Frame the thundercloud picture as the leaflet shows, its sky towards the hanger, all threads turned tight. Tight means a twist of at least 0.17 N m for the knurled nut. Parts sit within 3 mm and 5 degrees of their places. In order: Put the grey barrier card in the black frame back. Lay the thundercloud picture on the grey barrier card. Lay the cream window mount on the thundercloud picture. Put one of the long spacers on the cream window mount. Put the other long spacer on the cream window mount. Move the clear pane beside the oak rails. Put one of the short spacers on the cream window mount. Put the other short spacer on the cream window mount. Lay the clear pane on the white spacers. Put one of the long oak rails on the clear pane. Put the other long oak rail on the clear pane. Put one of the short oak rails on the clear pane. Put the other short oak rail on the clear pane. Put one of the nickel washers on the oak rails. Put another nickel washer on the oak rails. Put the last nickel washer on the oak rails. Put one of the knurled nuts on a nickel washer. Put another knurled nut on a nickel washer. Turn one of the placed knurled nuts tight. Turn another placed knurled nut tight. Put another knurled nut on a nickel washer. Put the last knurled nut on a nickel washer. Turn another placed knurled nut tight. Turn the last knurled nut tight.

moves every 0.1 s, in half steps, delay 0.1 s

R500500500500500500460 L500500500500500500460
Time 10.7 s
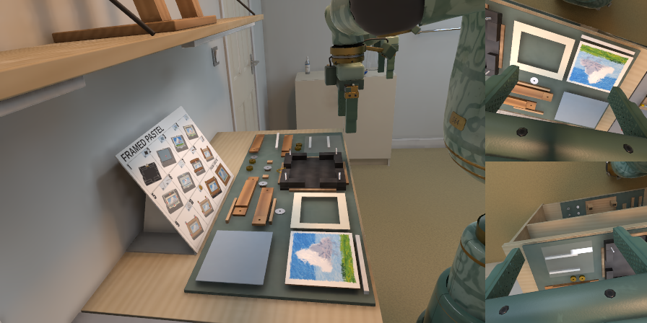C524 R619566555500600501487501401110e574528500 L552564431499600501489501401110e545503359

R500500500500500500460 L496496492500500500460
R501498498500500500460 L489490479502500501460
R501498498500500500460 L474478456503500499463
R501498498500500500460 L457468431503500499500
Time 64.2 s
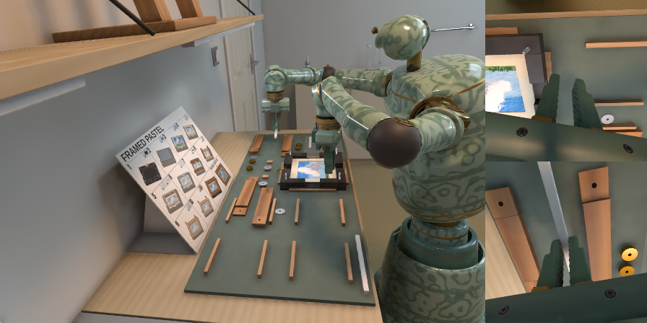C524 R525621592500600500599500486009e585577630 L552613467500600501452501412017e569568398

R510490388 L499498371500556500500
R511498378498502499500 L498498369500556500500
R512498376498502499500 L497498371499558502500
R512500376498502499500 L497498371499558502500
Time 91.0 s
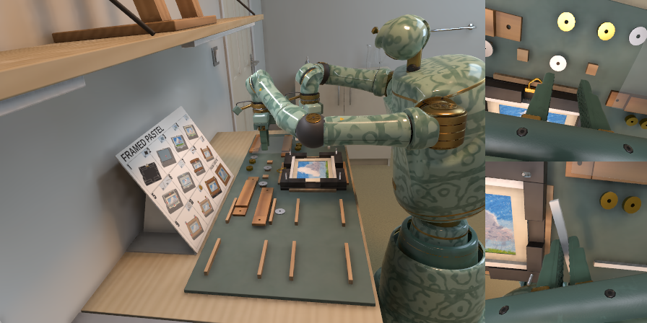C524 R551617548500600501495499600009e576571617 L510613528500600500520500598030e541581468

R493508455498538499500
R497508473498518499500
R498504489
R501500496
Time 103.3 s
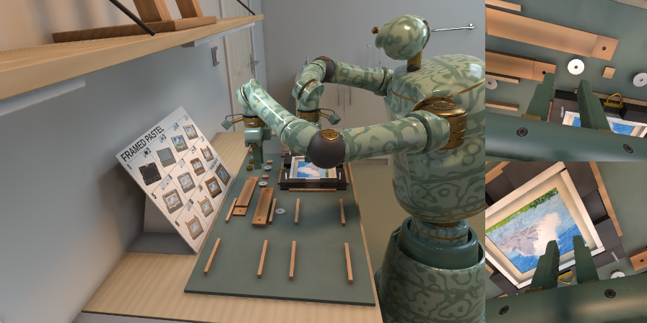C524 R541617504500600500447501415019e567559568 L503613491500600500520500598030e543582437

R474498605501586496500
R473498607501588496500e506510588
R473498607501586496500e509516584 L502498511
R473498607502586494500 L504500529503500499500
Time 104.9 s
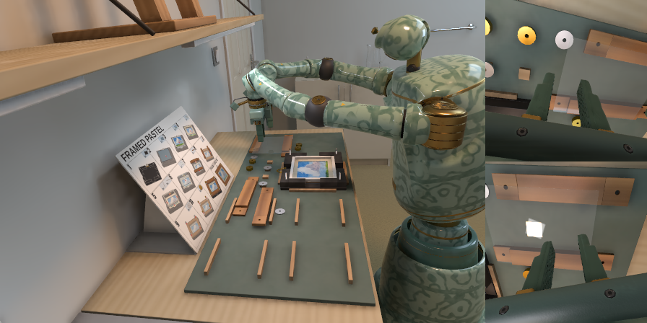C524 R518617595500599489501511599030e584569627 L507615557503599510518490598030e551576496

R491498531500526500500
R498498512502510501500
hold
hold
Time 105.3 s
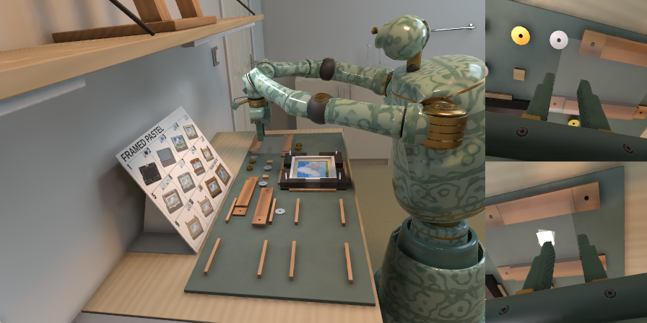C524 R516617601498599489519511598030e585569629 L507614558503599510518489598030e553575499

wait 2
R501498498
R501496496
hold
R501498498
hold
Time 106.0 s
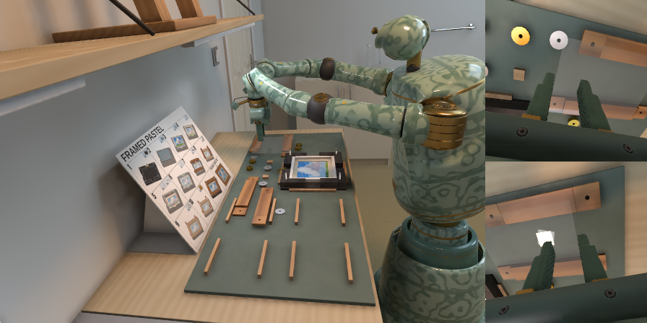C524 R516617601498599490519511598030e585569629 L507615558503599510518489598030e553575499

hold
R510512497 L509512499
R517526494499502502500 L518528498
R527542491 L526544499502500501500
R532552488498504499500 L534552500
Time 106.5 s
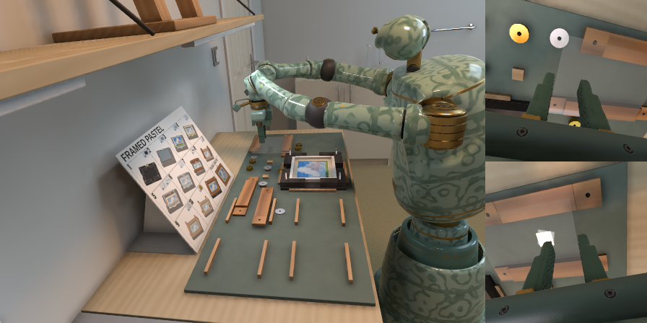C524 R518620600498599490519511598030e586571631 L509617558502599510518489598030e551579496

R527546491 L529546498
R517536494 L518534498
R510526497 L509524499500500500500
R503518499 L504518500
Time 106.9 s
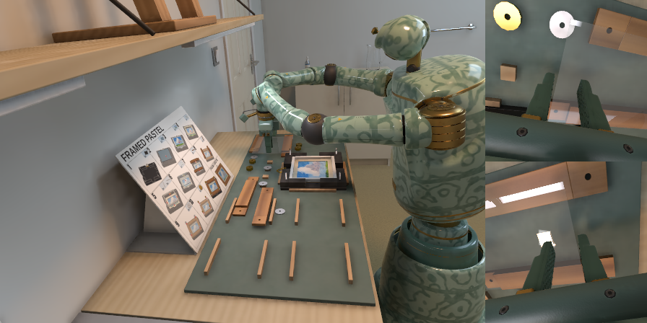C524 R523630599498599489521511597030e590577634 L514627557502599511518489598030e548588490

R501510498 L501510503
R500504496
R499502491 L502506507
R498502489 L502506511
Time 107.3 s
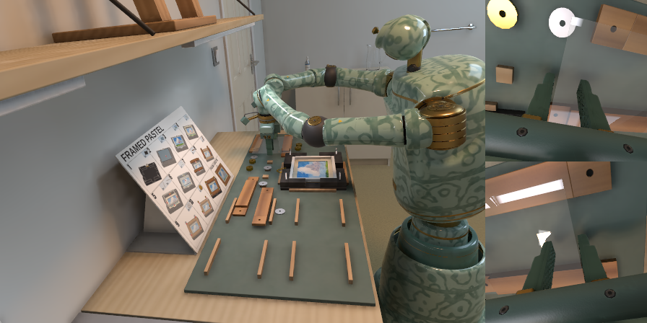C524 R524632598498599489520511597029e590578634 L514629557501599511518489598029e548589490

R498502489 L504506512
L503506510
hold
R499502491
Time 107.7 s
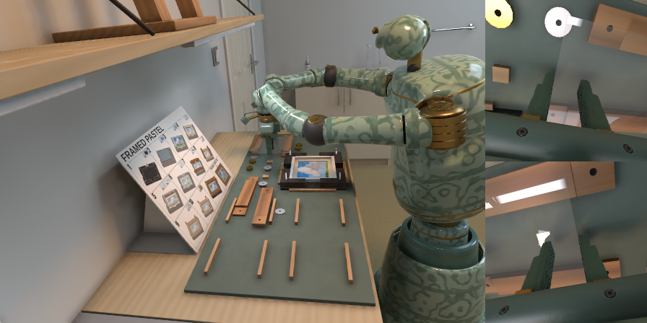C524 R523632597498599490521510597031e589578634 L515629558501599511518489598030e548589491

R499502491497500501500
hold
hold
R499494491 L504498508
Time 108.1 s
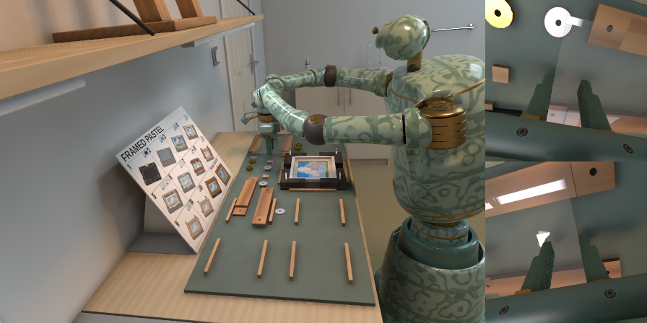C524 R523632597497599490521510597032e589578634 L515629559501599510518490598030e549589492

R499484491 L504488508
R500466489 L504470508
R502452488 L507454505
R508450478 L513450494
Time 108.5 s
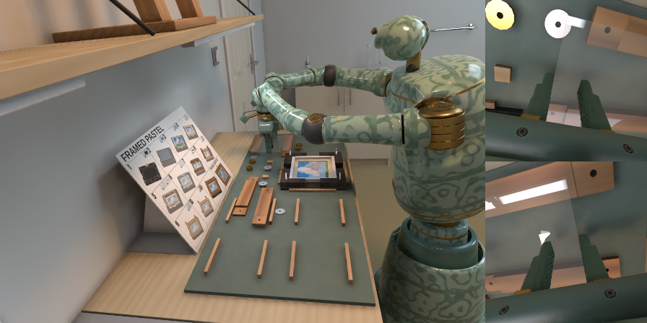C524 R523629597498599490521510597032e589577634 L514627559502599510518490598031e548587492

R511454466 L518454481
R518466447 L524466464
R526478431 L530480447503500499500
R531488418 L536490437
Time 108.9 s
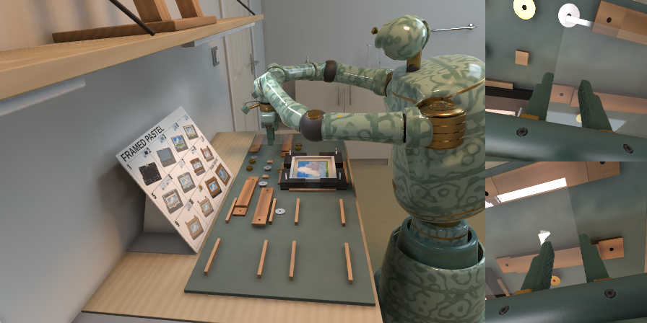C524 R525621592497599490522510597032e589572633 L517618553501599510518490598032e545584485

R533494412 L539494429
R533498410 L542498428
R533498410 L542498428
R533496410496498499500 L542498428501500496500
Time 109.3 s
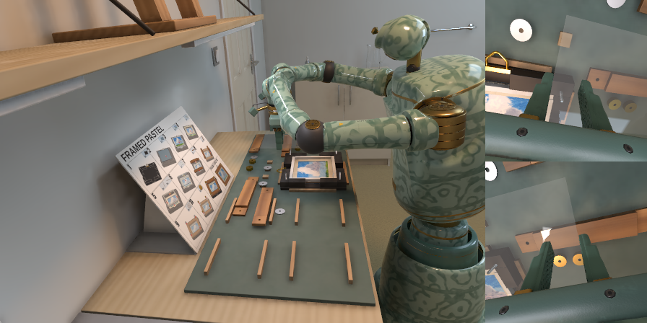C524 R531619575497600491522510597033e585572629 L524617537500599510518490598032e541585465

R533496410e467514462 L541498430
R534498408e468514460 L542498428
R534498408494498500507 L542498428
R533496410 L541496430
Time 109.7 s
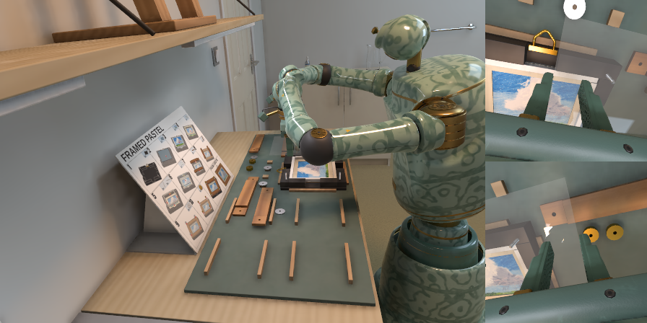C524 R538619558498600492521509597033e579573622 L531617520500600510517490598032e541585447

R533496410 L541498430
R533498412 L540498432
R530500413 L539500436503500497507
R525502428 L531504450
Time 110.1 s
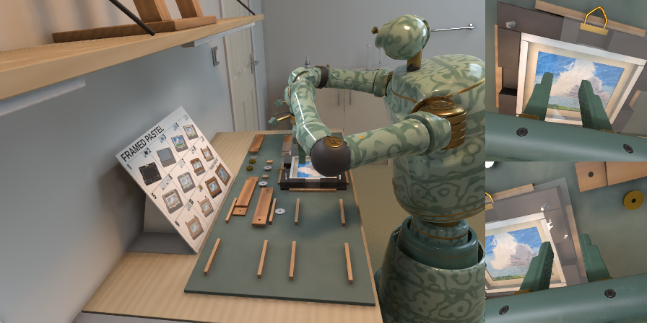C524 R545619541498600491521509597034e572574612 L539617503500600509517491598033e545585430

R516504444 L526506465
R510506461 L517506483
R505506476 L511506498
hold
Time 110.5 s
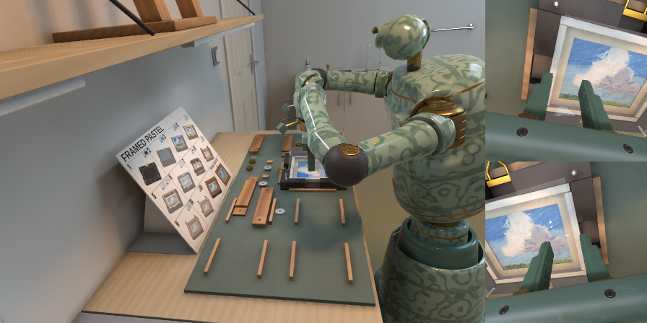C524 R549621531498600491521509597034e569575604 L543619493500600509517491598033e550585420

R499498487
hold
R498496489
L505498510
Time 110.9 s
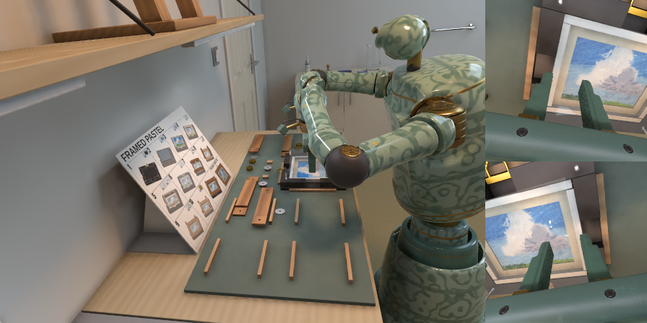C524 R549621530498600491521509597034e569575604 L543619492501600509517491598033e550586419

hold
hold
R503502491498504499500 L506506513508506495500
R509510493500506496500 L507516515510508491500
R505518491500504496500 L507524515507506492500e500538504
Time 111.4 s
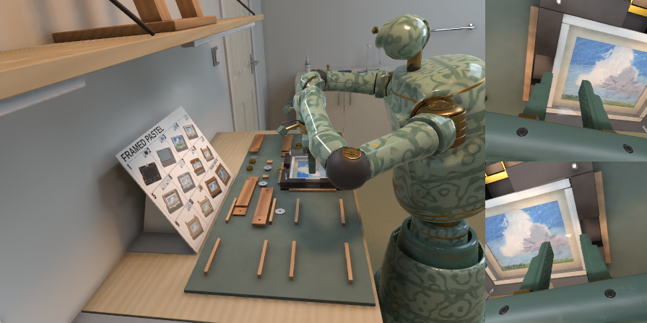C524 R550622530499600492522508597034e568575604 L544621492503599510519489598033e550587419

R501522492 L508524514
R497518490496500500500 L507518511505502498500
R496510488 L505510510
R494504487 L503504510
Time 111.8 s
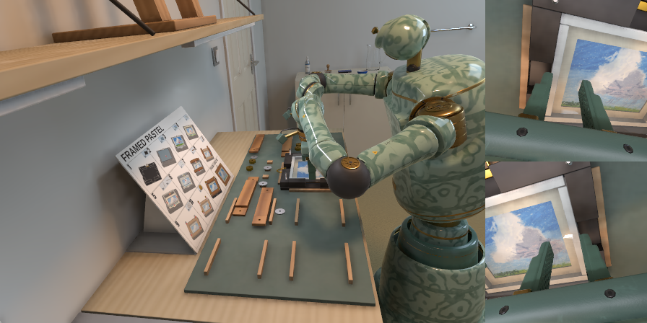C524 R550627531502600494524506597034e568578603 L544626493505599511520488597033e551592419

R492500486 L502502507
R492502486494500504500 L501504509
R494502487 L501504509504502501500
R496504488493502506500
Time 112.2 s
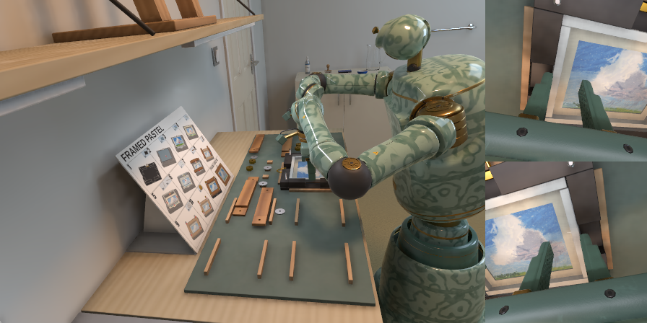C524 R550627531501600493524506597034e568578603 L543626492505599511520488597033e551593419

R496504488 L503506510504502501500
R496502488494500504500
R498500489 L504506512
hold
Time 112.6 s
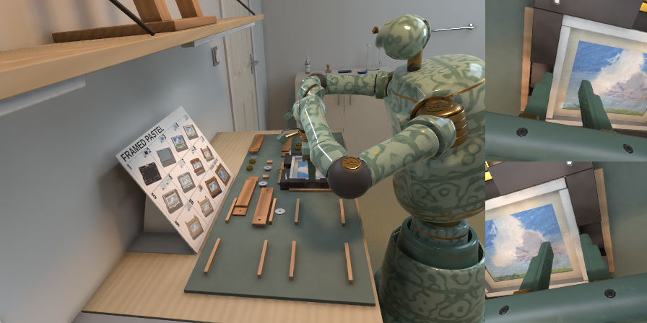C524 R550628531499600493524507597034e568579604 L543626492503599510520490597033e551593419

R500498489 L506504513
hold
R498498489 L505504510
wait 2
R497500490
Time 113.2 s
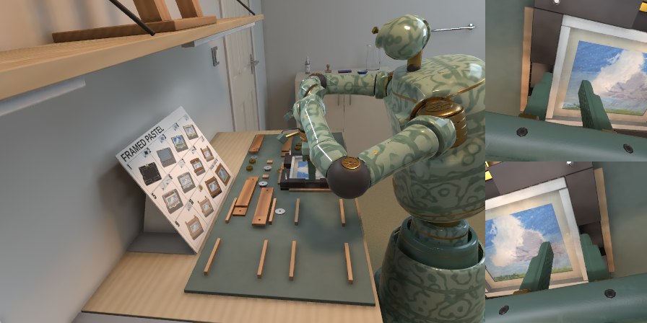C524 R550628531499600493524508597034e568579604 L543626492502599510520490597033e551593419

R498500493 L504506508
R499498497 L503506503
R500498500 L502504501
R499490502 L503496499503500499500
R499480504 L501486496
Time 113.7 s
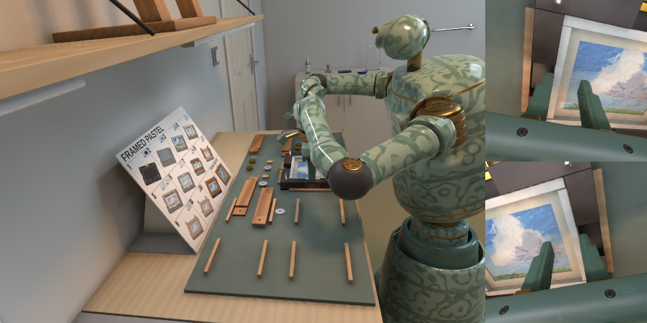C524 R550628531499600491524509597032e569580605 L543626492503599511521489597030e551593418

R500462511500504500510 L500464496503500499510
R500448523500512500500 L500446496
R492454550500530500490 L500450496500500500490
R486472578503548499503 L499466497
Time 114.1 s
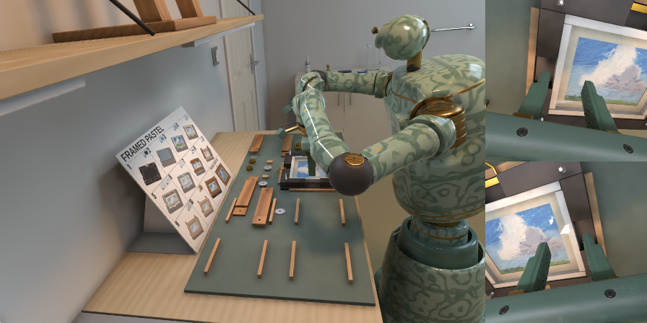C524 R550621533498600491528510596041e570576607 L543619491503599512521487597040e551588417

R480486599503562497500 L500482500
R475494612503574497500
R473500618504578495500
R475502619504578495500
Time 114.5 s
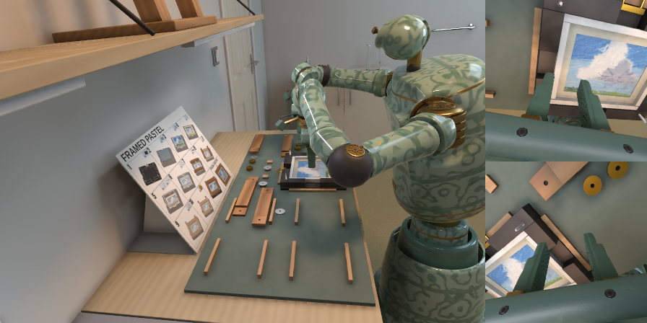C524 R546617554496600494567507574044e578574621 L543615491503599512521487597030e551585417

R475502619504578495500
R475500619502578494500
R476500615502574494500
R481500604502568494500
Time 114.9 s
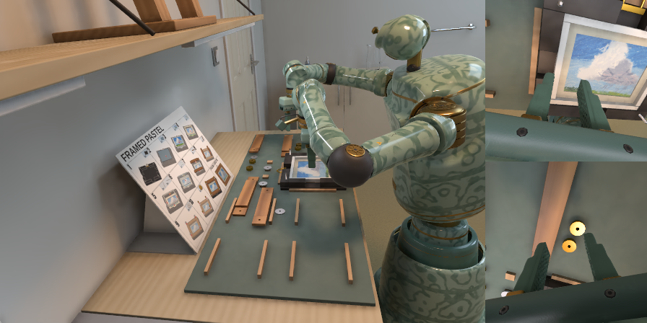C524 R541617580497600498597503525044e589575633 L543615491503599512521487597030e551585417

R485500580501552496500
R489500552501534498500
R495500524501518498500
hold
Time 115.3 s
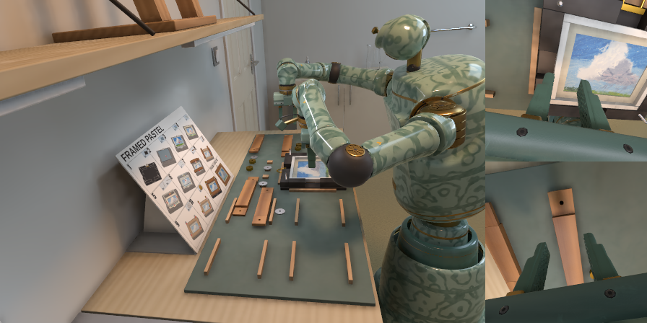C524 R538617597500600499599500486044e595576638 L543615491503599512521487597030e551585417

R500500500502500501500
hold
R501502498
R499516491
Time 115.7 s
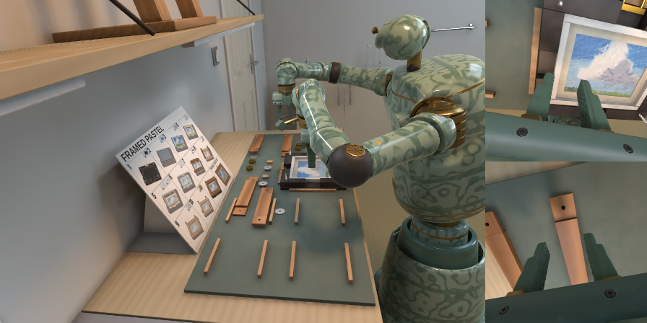C524 R537618598500600500599500483044e595576638 L543615491503599512521487597030e551585417

R497534484
R496552477500502500500
R496560475
R498552482499502502500
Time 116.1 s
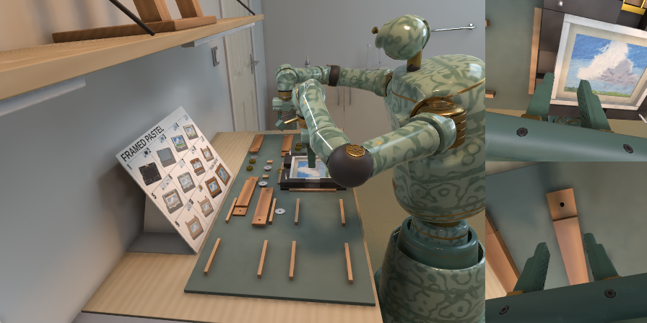C524 R537625595500600500598500482044e593580637 L543615491503599512521487597030e551585417

R500538494
R500524500
R500516500
hold
